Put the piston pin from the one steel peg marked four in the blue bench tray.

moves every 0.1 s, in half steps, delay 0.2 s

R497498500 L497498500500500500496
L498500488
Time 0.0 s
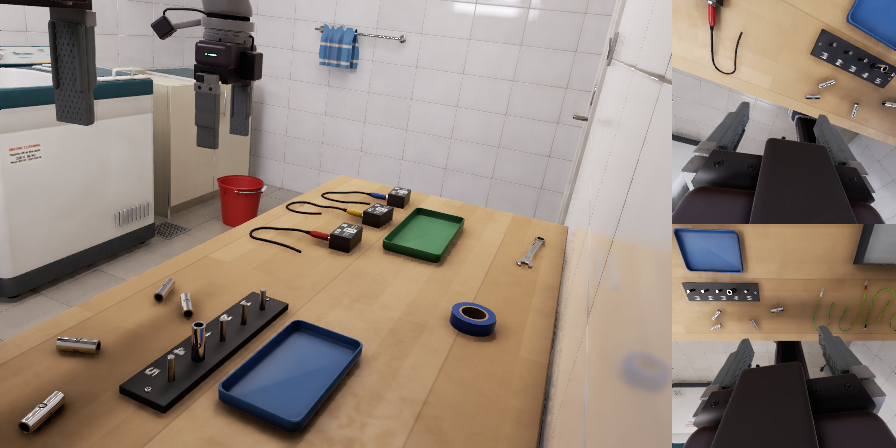C521 R448525343499600500475500403094e400418337 L468544438501600500475500403094e435425432

L500504472500500500489
L501510448
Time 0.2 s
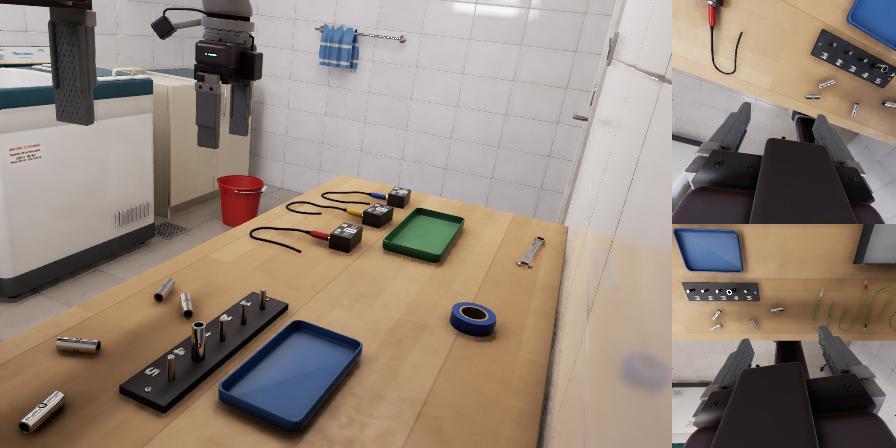C521 R448525343499600500475500403094e400418337 L468544438500600500475500403090e435425432

L504516425500500500489
L506520405
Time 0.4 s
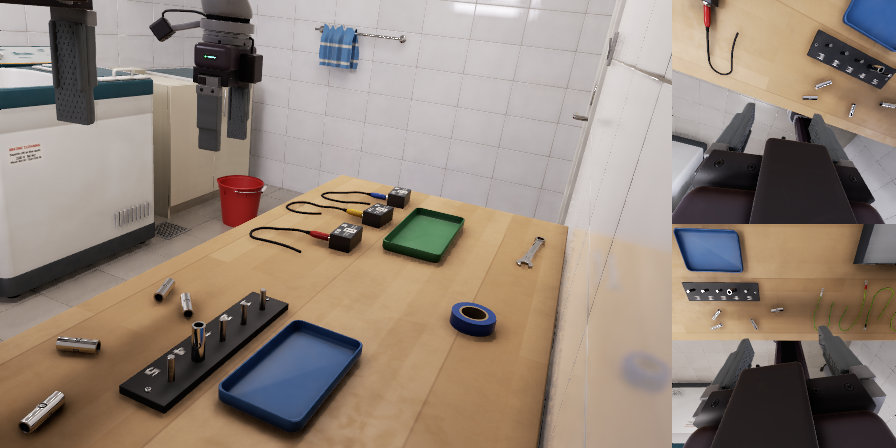C521 R448525343499600500475500403094e400418337 L468545434500600500475500403079e435425431

L507522400500500500488
L506524395
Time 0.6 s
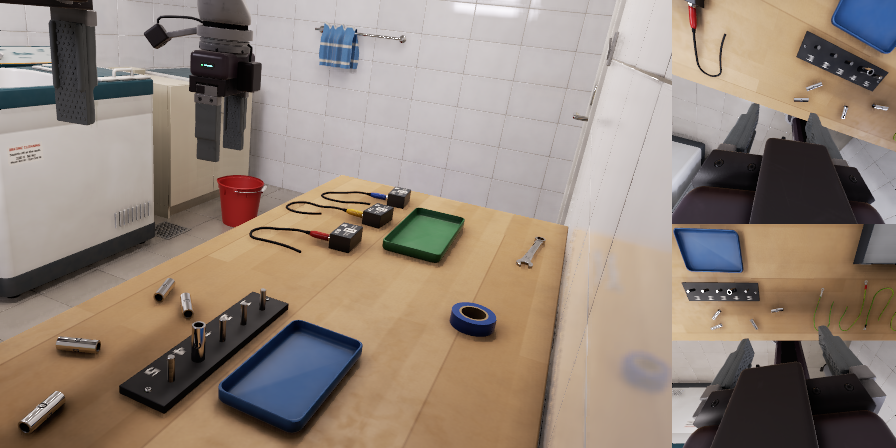C521 R449525343499600500475500403094e400418337 L469547426500600500475500403068e437427426

L507528394499500498489
L508534396
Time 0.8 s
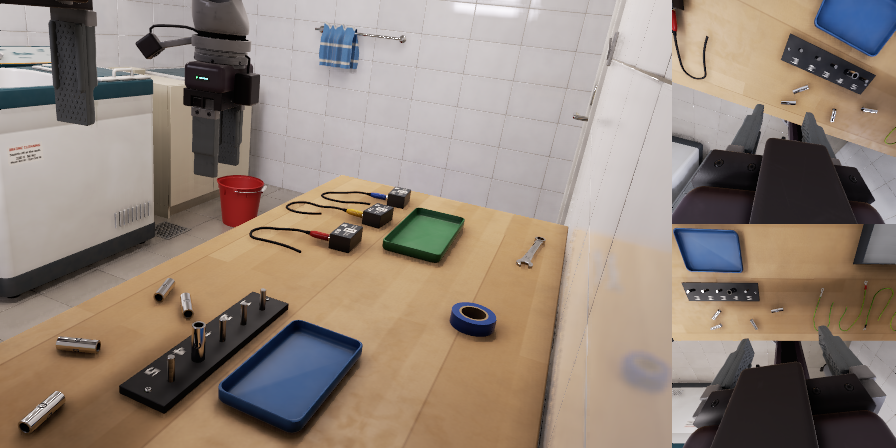C521 R449525343499600500475500403094e400418337 L470549415500600501475501403056e438429419

L507538400499500498491
L508544404
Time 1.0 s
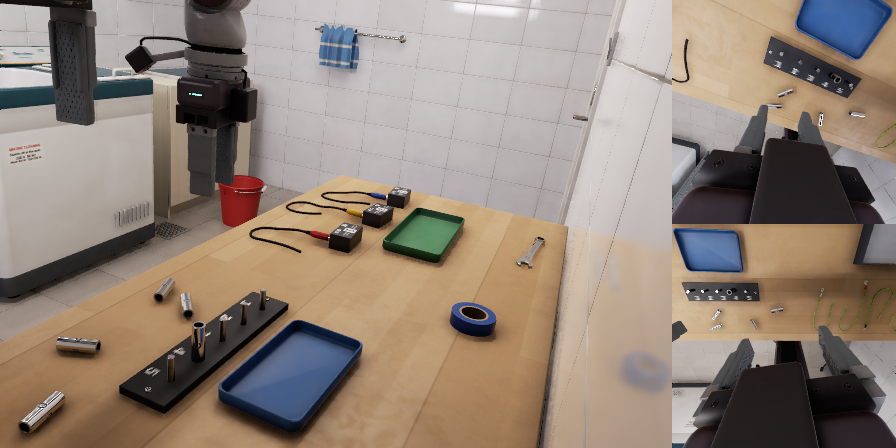C521 R448525343499600500475500403094e400418337 L471554401500600501475501403045e441434408

L507554410
L506566421
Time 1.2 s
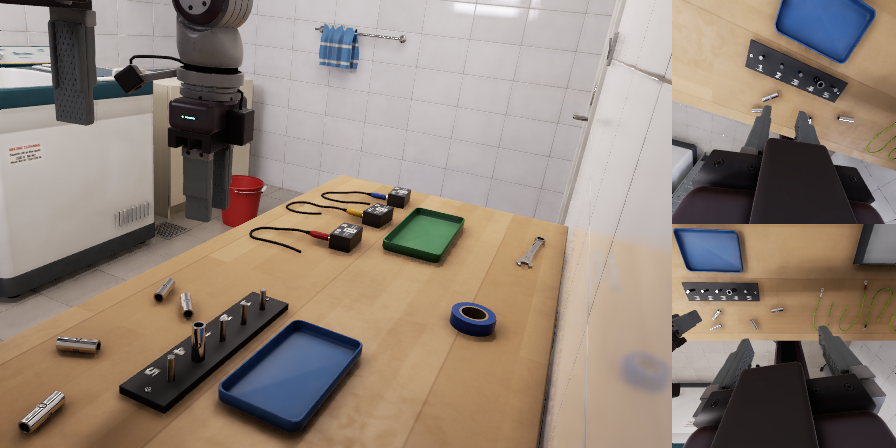C521 R448525343499600500475500403094e400418337 L471557394500600501475501403036e441436404

L504574438
L501568460
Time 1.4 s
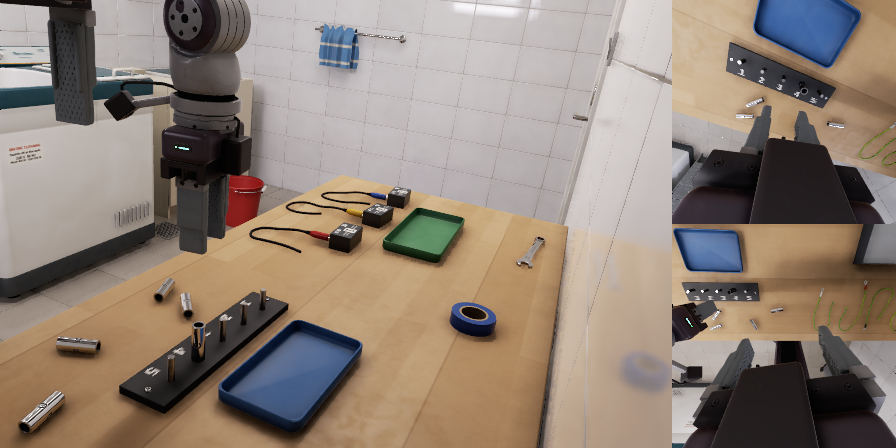C521 R448525343499600500475500403094e400418337 L472564384500600501475501403036e442442398

L499554480
L499532493
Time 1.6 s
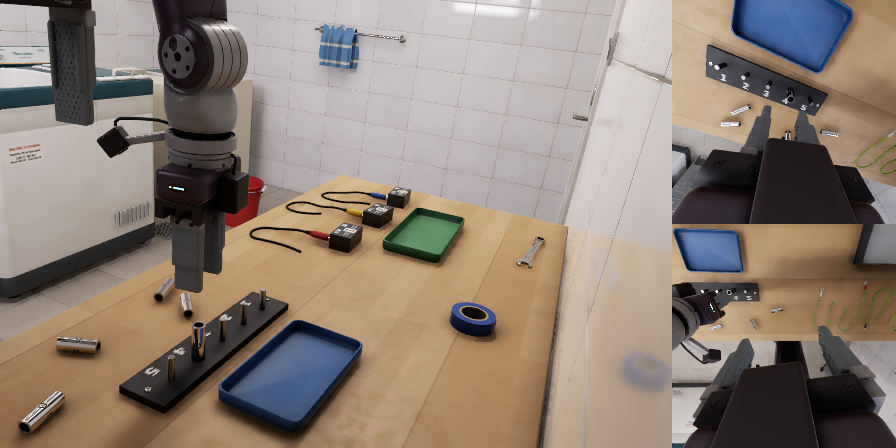C521 R448525342499600500475500403094e400418337 L472571379500600501475501403036e444450392

L499512498
hold
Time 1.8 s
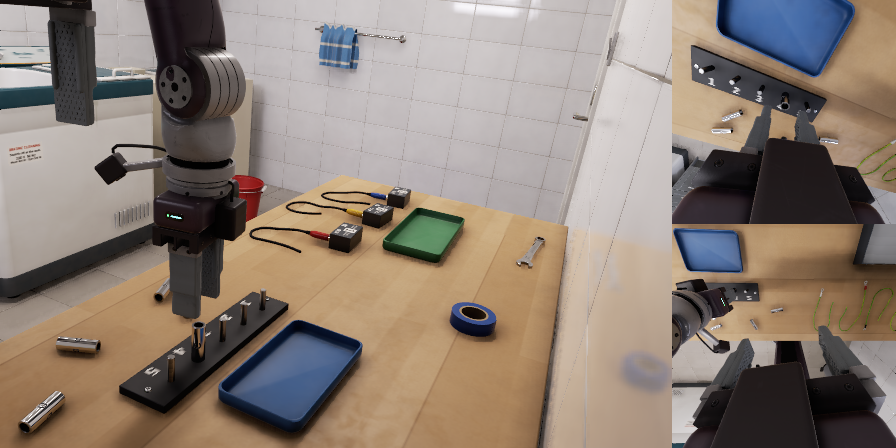C521 R449525343499600500475500403094e400418337 L472577377500600501475501403036e445457390

hold
L498498501
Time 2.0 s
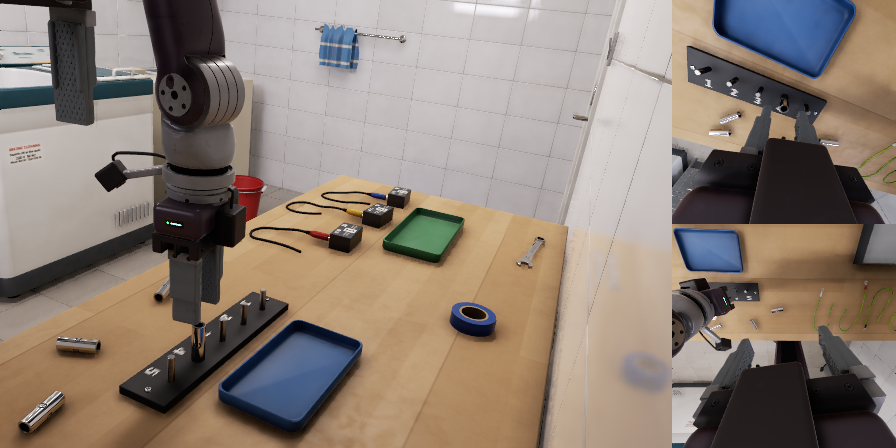C521 R448525343499600500475500403094e400418337 L472577377500600500475500403036e446457390

hold
hold
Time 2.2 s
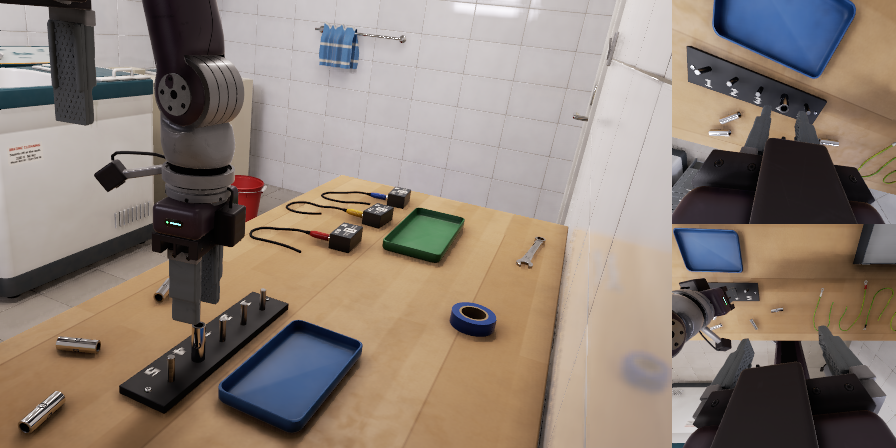C521 R448525343499600500475500403094e400418337 L472577377500600500475500403036e446457390

L497496503
hold
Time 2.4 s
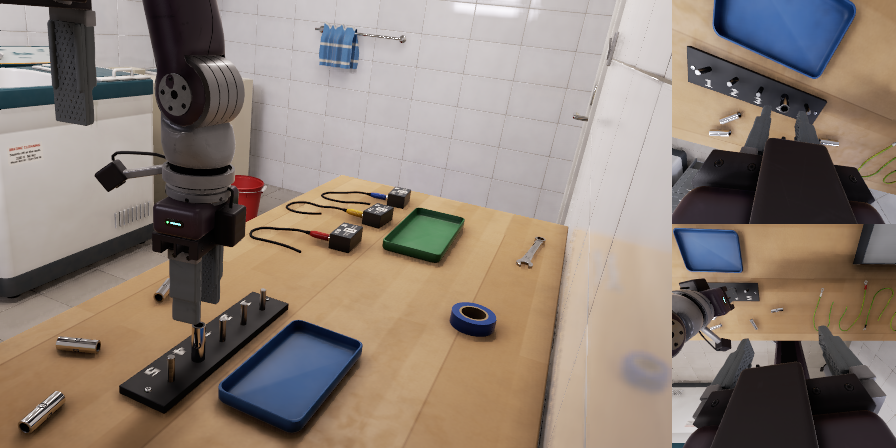C521 R448525343499600500475500403094e400418337 L472577377500600500475500403036e446457390

hold
hold
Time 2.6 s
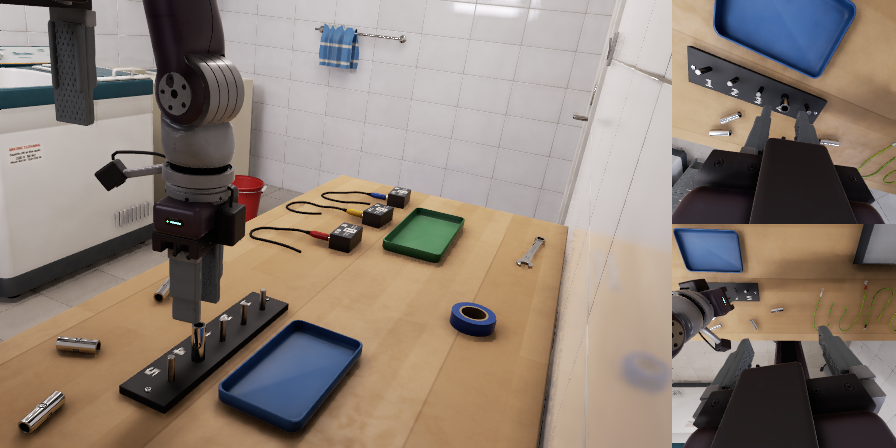C521 R448525343499600500475500403094e400418337 L472577377500600500475500403036e446457390

L502512499
L503526497
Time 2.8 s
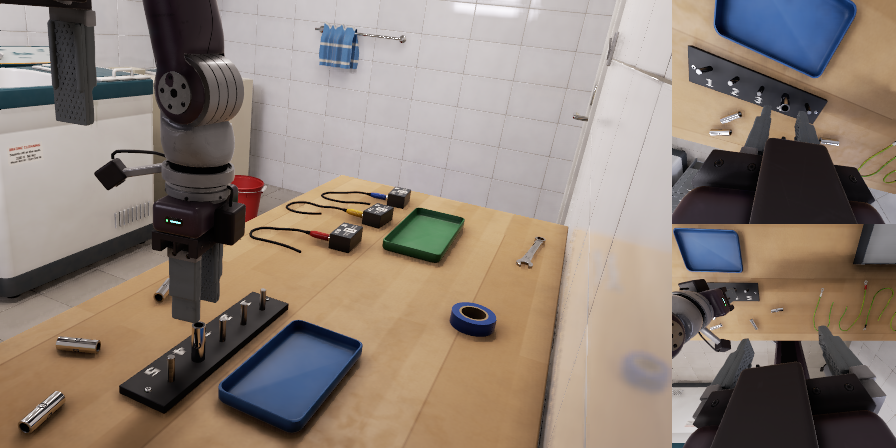C521 R448525343499600500475500403094e400418337 L472577377500600500475500403036e445456390

L503540497
L502544499
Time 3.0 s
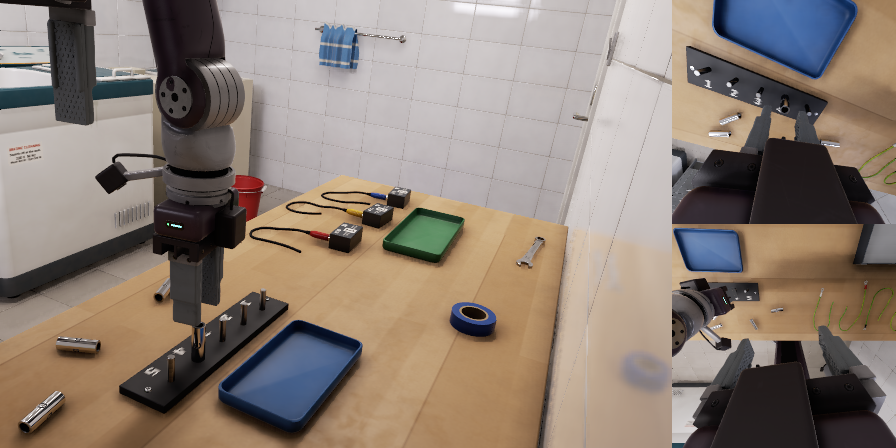C521 R448525343499600500475500403094e400418337 L473579377500600500475500403036e446457390

L500538500
L500526500
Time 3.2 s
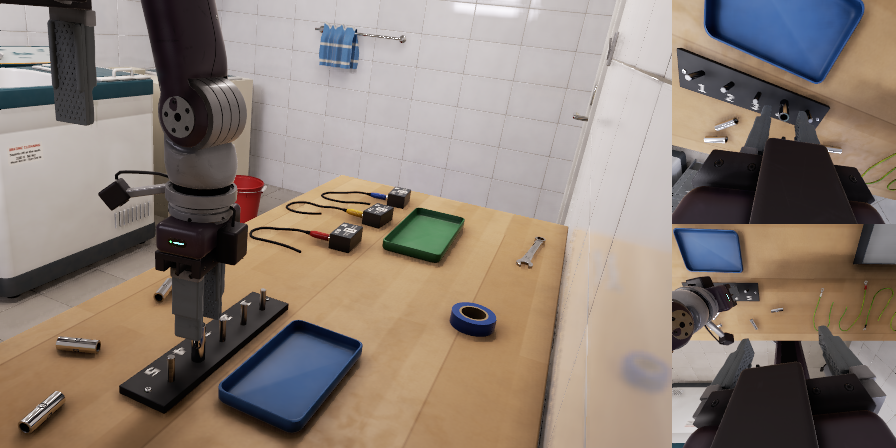C521 R449525343499600500475500403094e400418337 L473585377500600500475500403036e447464389

L498512501
hold
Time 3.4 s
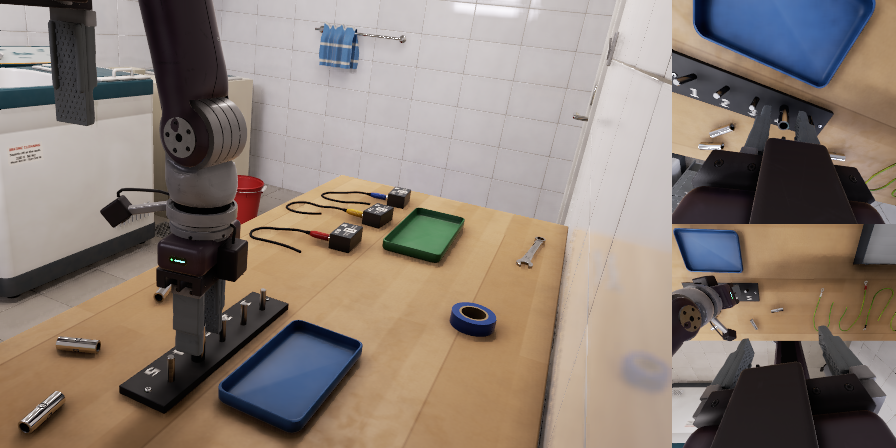C521 R449525343499600500475500403094e400418337 L473588377500600500475500403036e447466389

L497498500
L497498500500500500464
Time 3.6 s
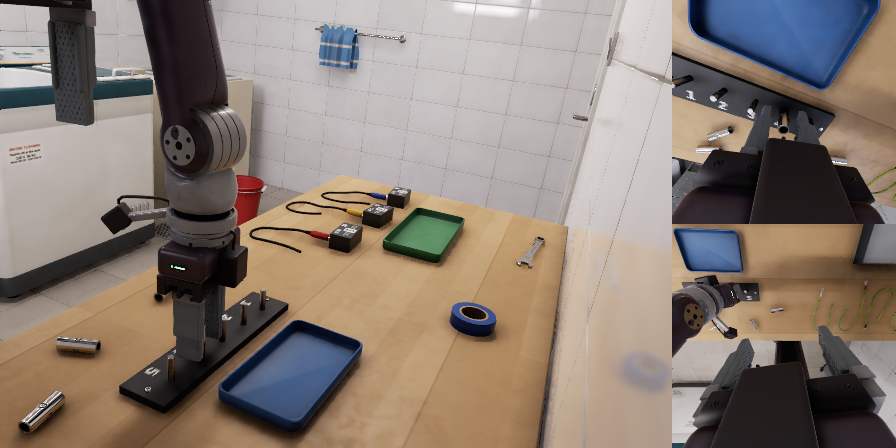C521 R448525343499600500475500403094e400418337 L473589377500600500475500403036e448468389

hold
L500498500
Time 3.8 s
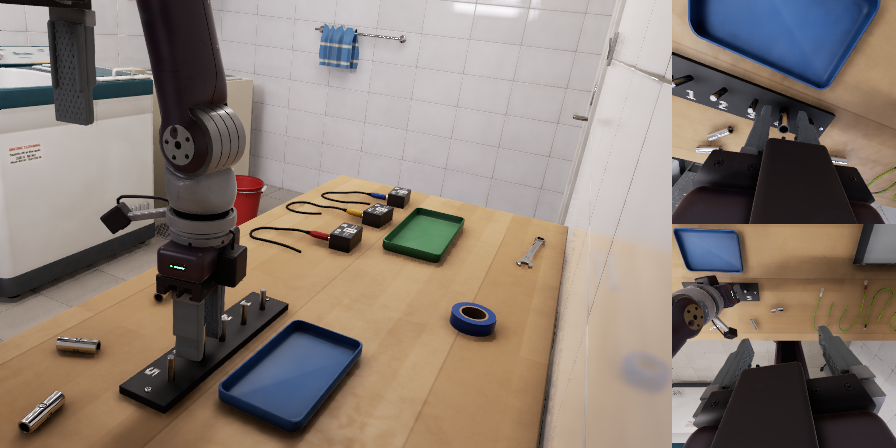C521 R448525343499600500475500403094e400418337 L473589377500600500475500403035e448467389

hold
hold
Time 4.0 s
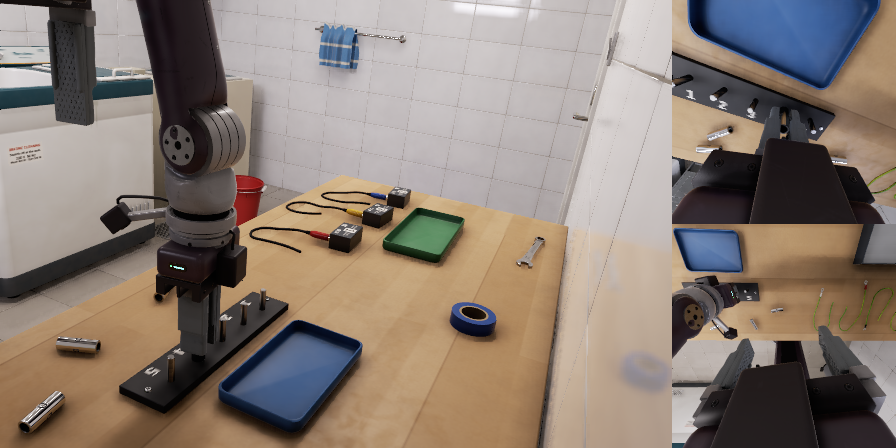C521 R448525343499600500475500403094e400418337 L473589377500600500475500403014e448468389

hold
L498484501
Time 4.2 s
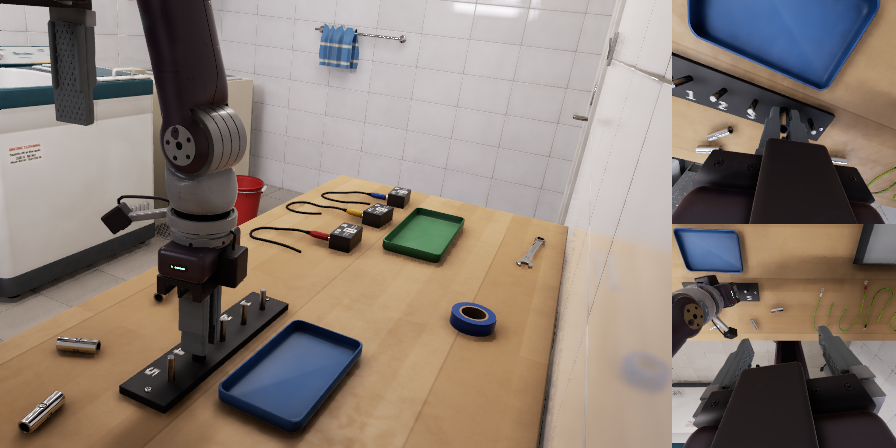C521 R448525343499600500475500403094e400418337 L473589377500600500475500403014e448468389

L498470501
L497456500
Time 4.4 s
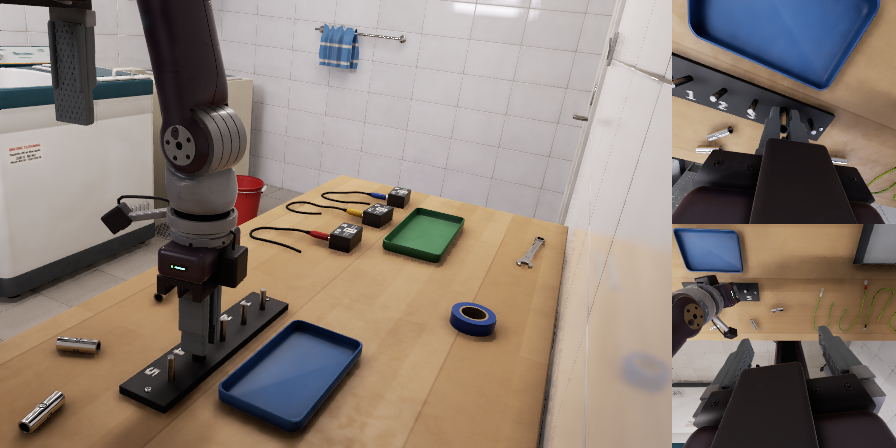C521 R448525343499600500475500403094e400418337 L473589377500600500475500403014e448468389

L500450500
L504444499
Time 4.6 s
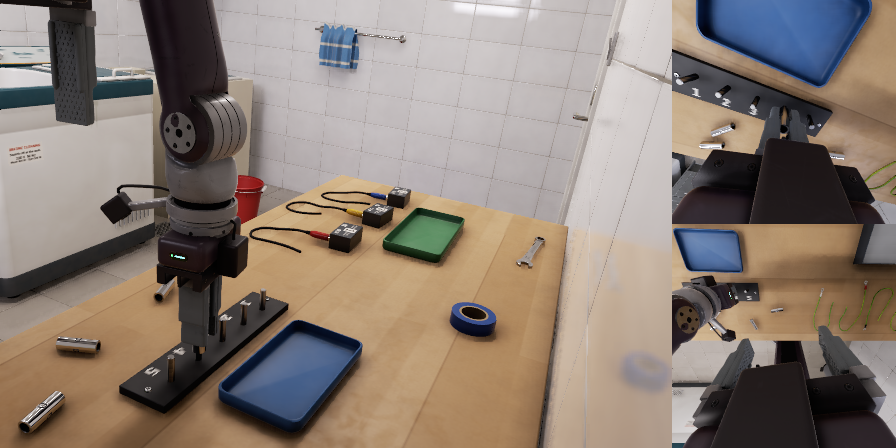C521 R448525343499600500475500403094e400418337 L473584377500600500475500403014e447463390

L516446500
L544458500
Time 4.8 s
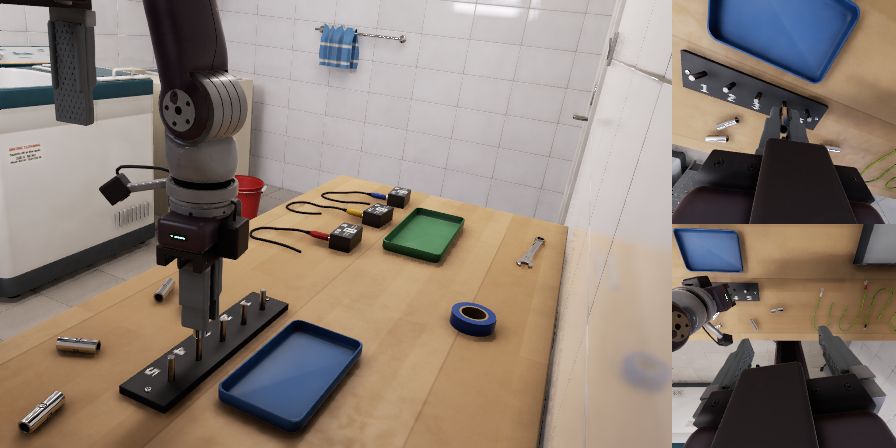C521 R448525343499600500475500403094e400418337 L474579377501600500475500403014e446460390

L574472499
L592494500
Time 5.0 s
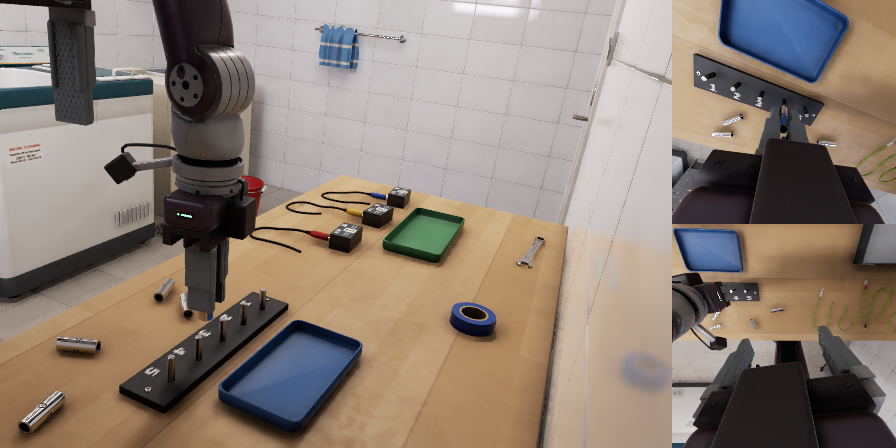C521 R448525343499600500475500403094e400418337 L478573377500600500475500403014e446455391

L597514499
L580534500
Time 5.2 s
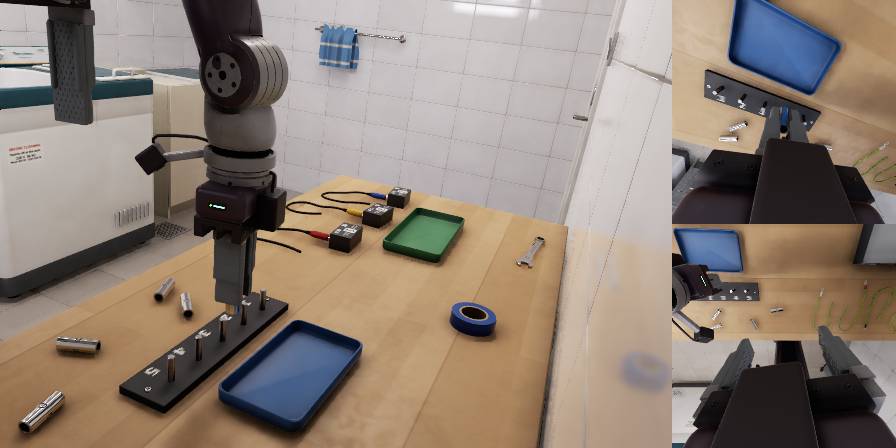C521 R448525343499600500475500403094e400418337 L485572376500600500475500403014e447457392

L558544499
L533542499
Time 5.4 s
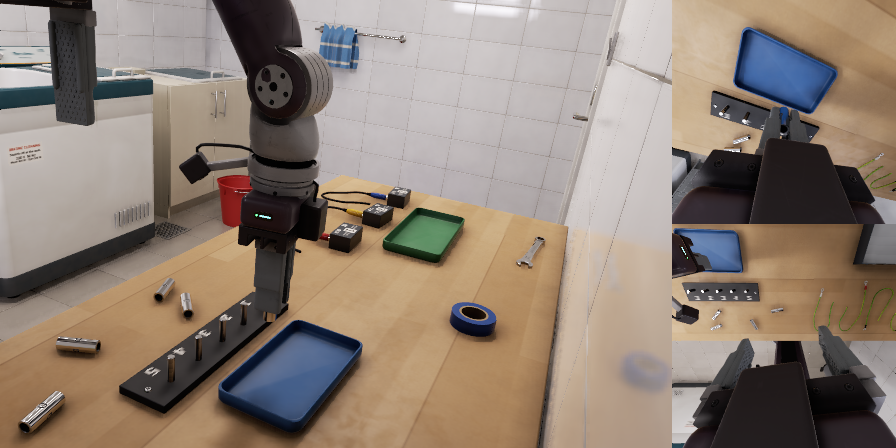C521 R449525343499600500475500403094e400418337 L495574376499600500475500403014e451463393

L514534499
L503518500
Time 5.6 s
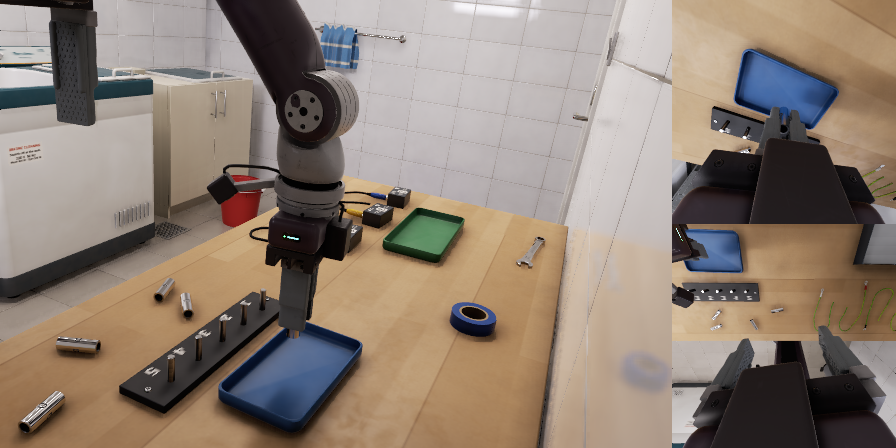C521 R449525343499600500475500403094e400418337 L501580376499600500475500403014e453475394

hold
L497500500
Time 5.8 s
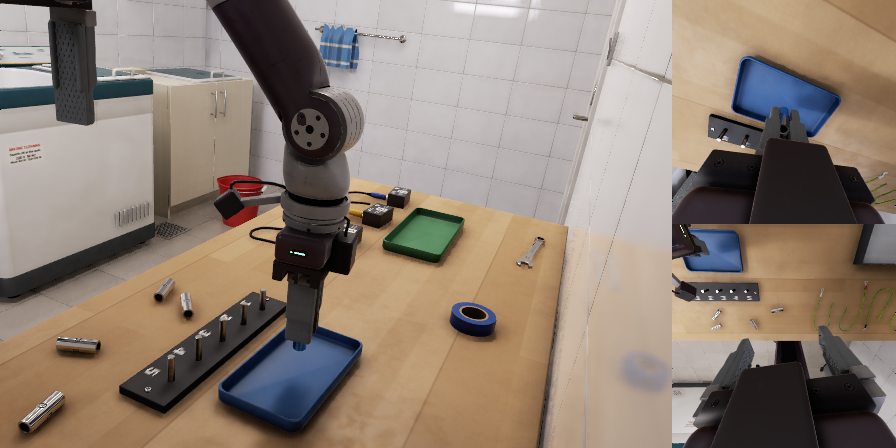C521 R448525343499600500475500403094e400418337 L501582376500600500475500403014e453477394

hold
hold
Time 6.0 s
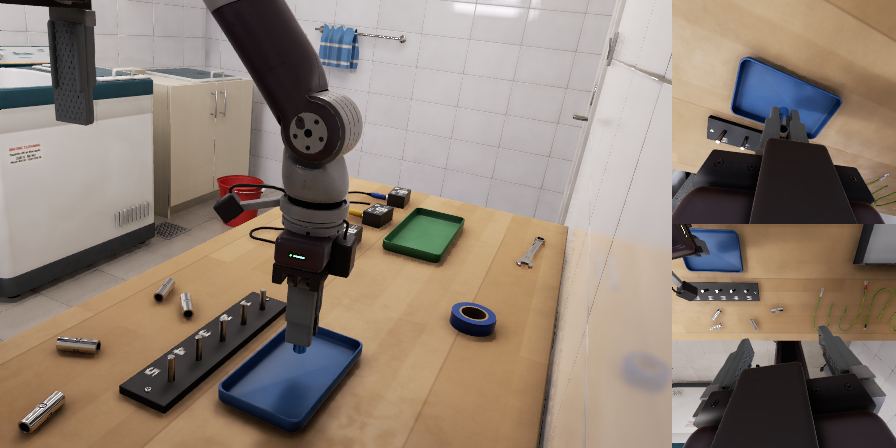C521 R448525343499600500475500403094e400418337 L501583376500600500475500403014e453478394

hold
hold
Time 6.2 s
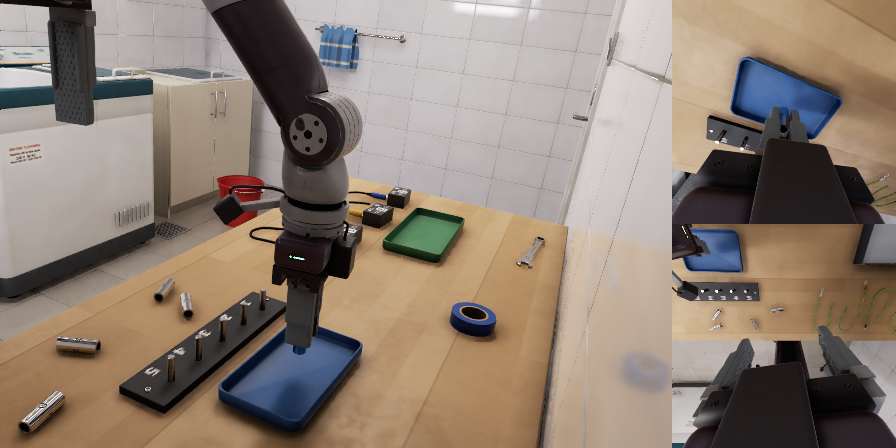C521 R448525343499600500475500403094e400418337 L501583376500600500475500403014e453478394

hold
hold
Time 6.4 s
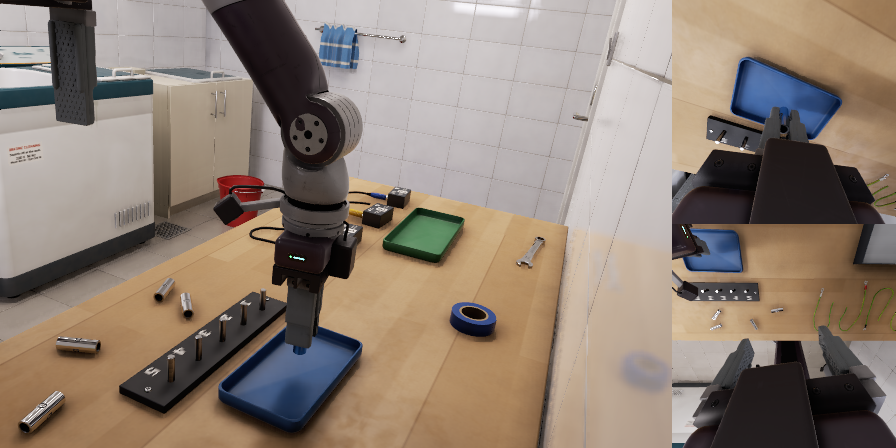C521 R448525343499600500475500403094e400418337 L501583376500600500475500403014e453478394

hold
L496508501
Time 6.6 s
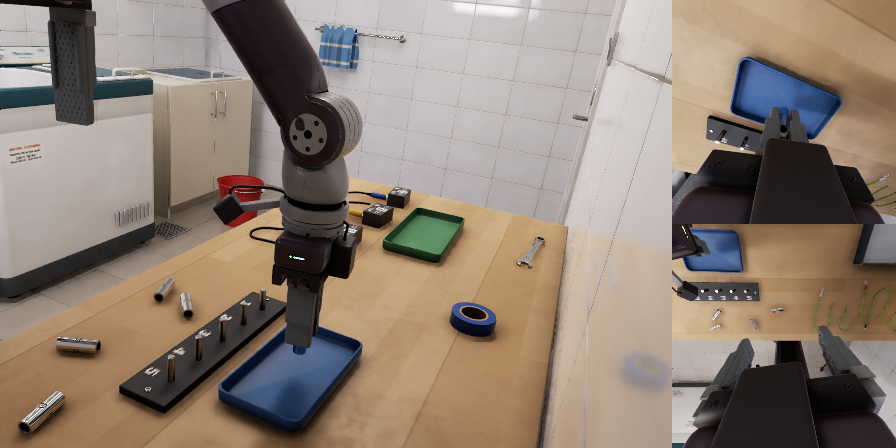C521 R448525343499600500475500403094e400418337 L501583376500600500475500403014e453478394

L496520501
L497528500
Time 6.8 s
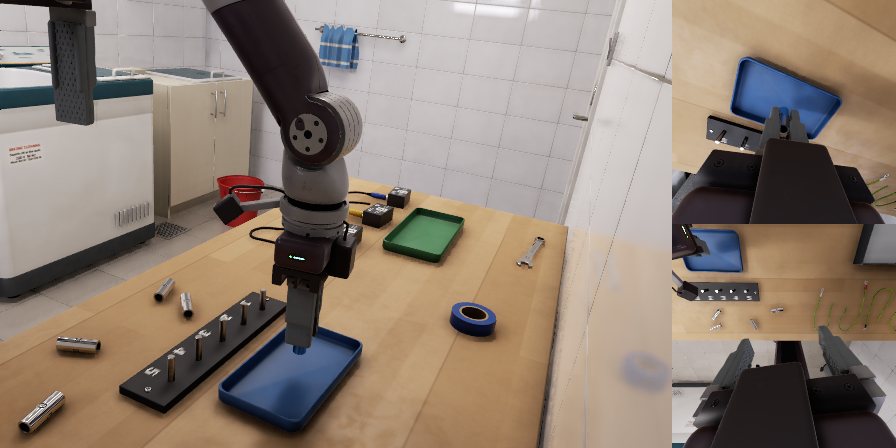C521 R448525343499600500475500403094e400418337 L501583376500600500475500403014e453478394

L499530498
L499522498
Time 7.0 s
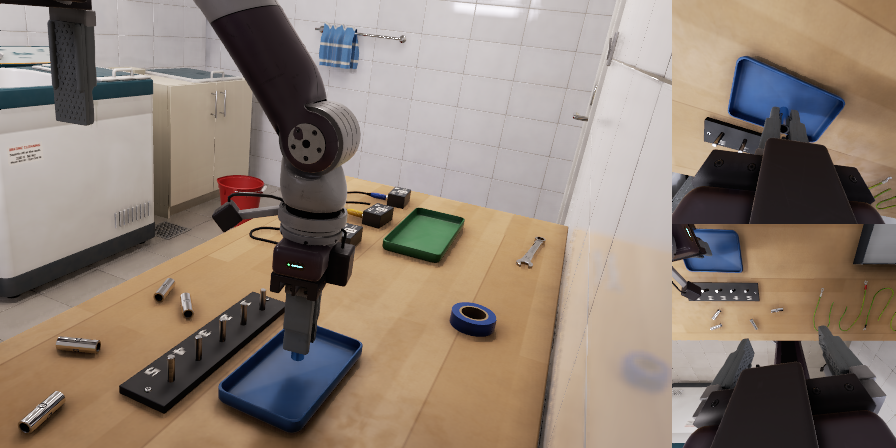C521 R448525343499600500475500403094e400418337 L501586376500600500475500403014e453480394

L497514500
hold
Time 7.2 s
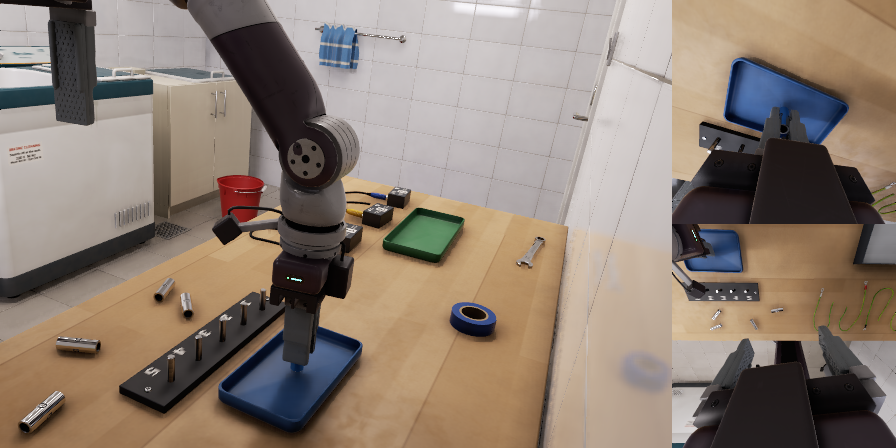C521 R449525343499600500475500403094e400418337 L501589376500600500475500403014e453484394

hold
hold
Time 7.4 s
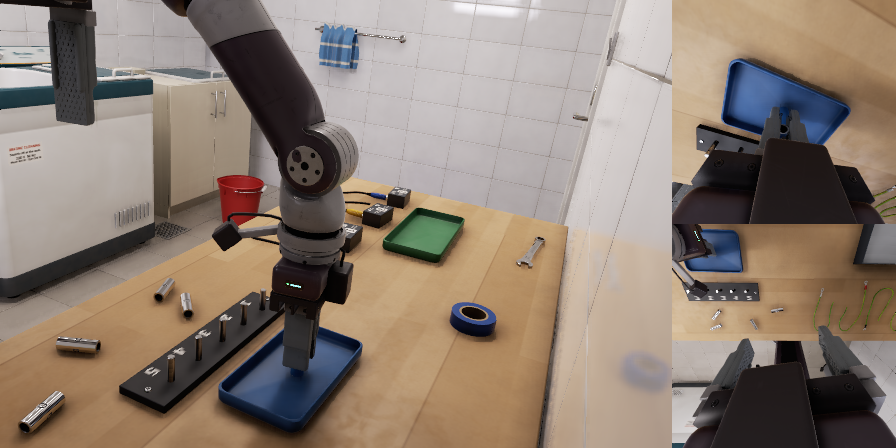C521 R448525343499600500475500403094e400418337 L501590376500600500475500403014e453486394

hold
L496502501500500500522
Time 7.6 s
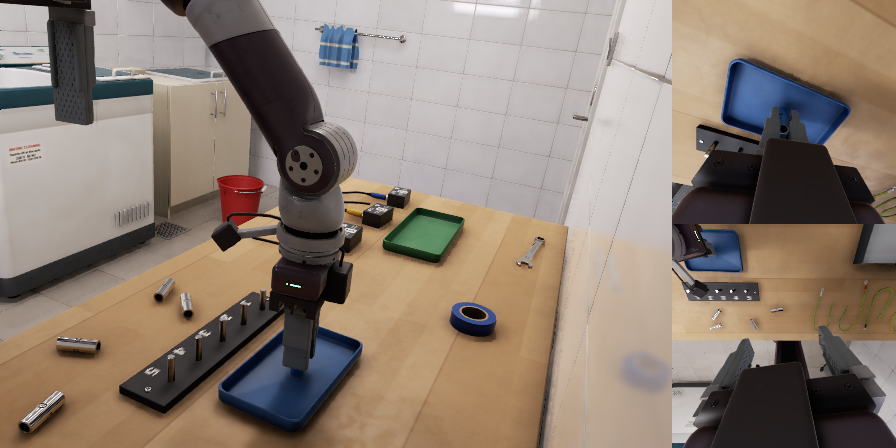C521 R448525343499600500475500403094e400418337 L501590376500600500475500403014e453486394

hold
hold
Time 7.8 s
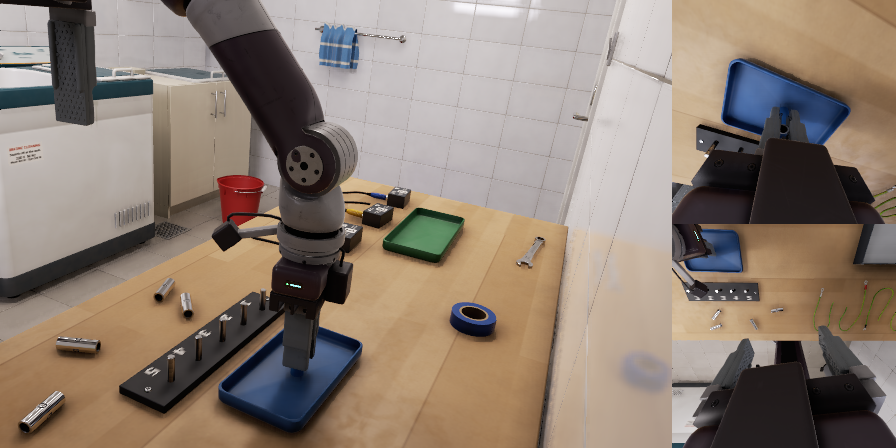C521 R448525343499600500475500403094e400418337 L501590376500600500475500403014e453486394

hold
L498488501500500500506
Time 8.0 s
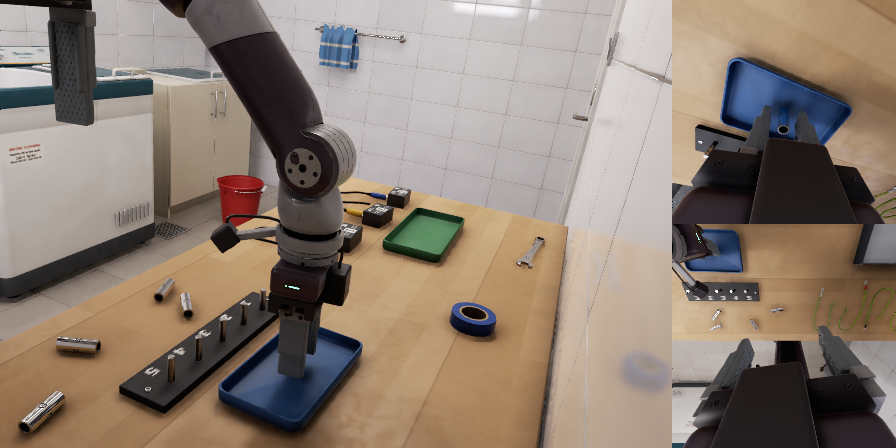C521 R448525343499600500475500403094e400418337 L501591376500600500475500403036e453486394

L498476501
L497456500500500500529
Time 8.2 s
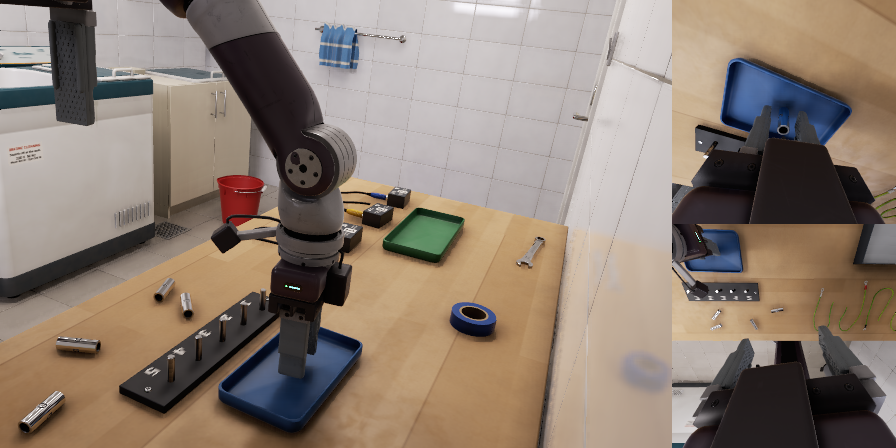C521 R449525343499600500475500403094e400418337 L501591376500600500475500403042e453486394

L496438501
L490422503500500500523
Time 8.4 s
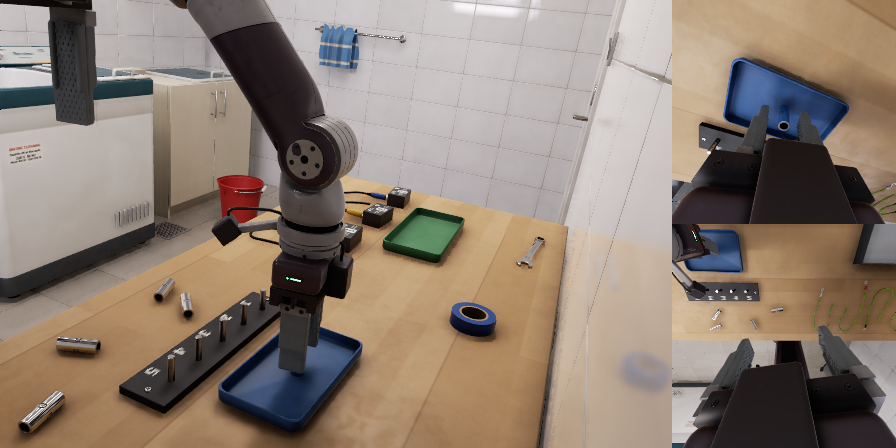C521 R448525343499600500475500403094e400418337 L501588376500600500475500403057e453484394

L479416506
L471418508
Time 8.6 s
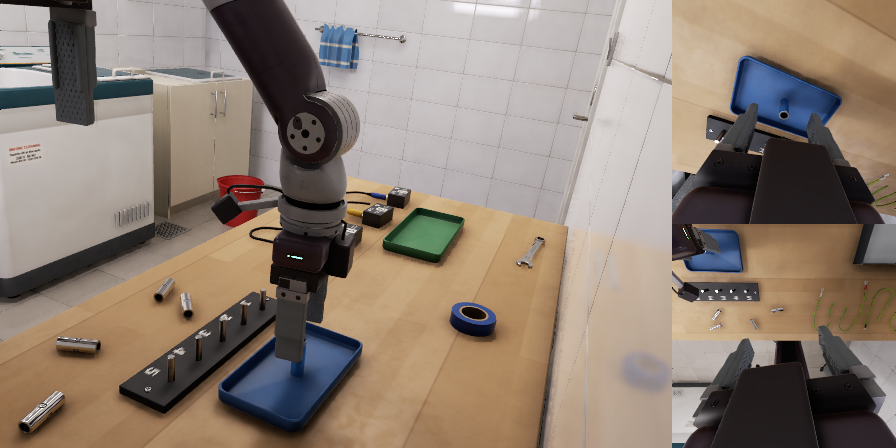C521 R449525343499600500475500403094e400418337 L501581376501600500475500403086e453478394

L463424512
L462440513
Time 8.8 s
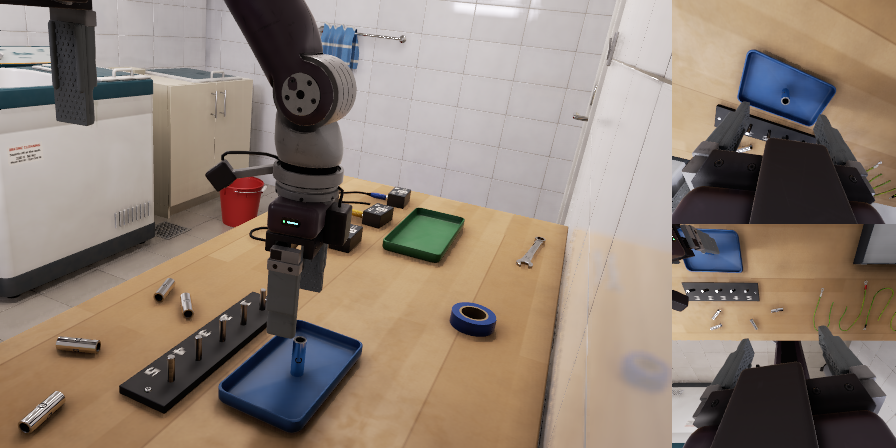C521 R448525343499600500475500403094e400418337 L499572377501600500475500403093e452468395

L469458512
L478474508
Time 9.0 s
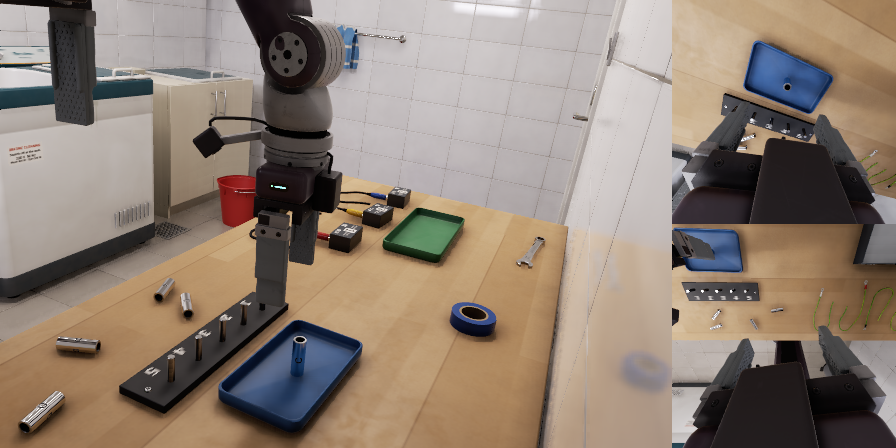C521 R448525343499600500475500403094e400418337 L495565378501600500475500403093e450459395

L488488504
hold
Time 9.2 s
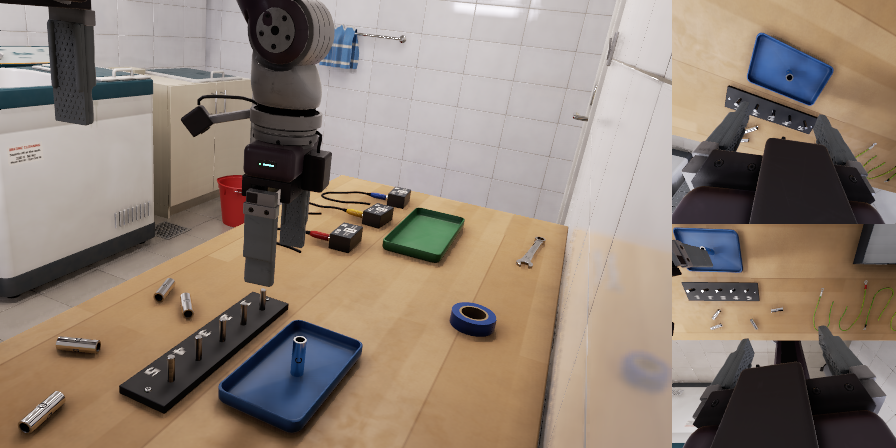C521 R448525343499600500475500403094e400418337 L492561379501600500475500403093e448453396

hold
hold
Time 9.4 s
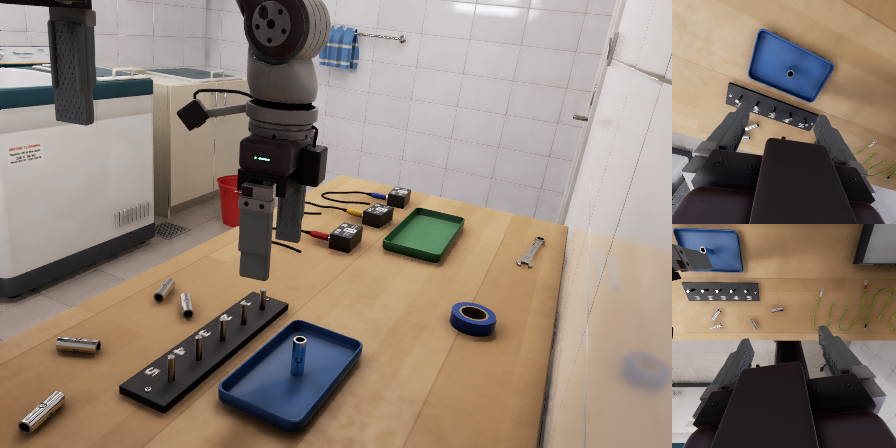C521 R448525343499600500475500403094e400418337 L492561380500600500475500403093e448451396

hold
hold
